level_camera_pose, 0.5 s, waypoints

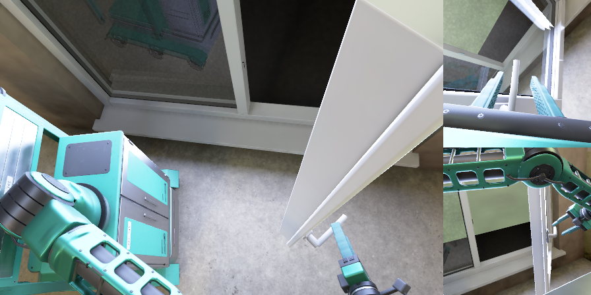R 210 949 83, -8 57 82, 42 76 -50, 60. Camera 1592, -13 93 36, 99 14 0
R552737271492557582542576450060

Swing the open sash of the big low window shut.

R552742280492557582542576450020
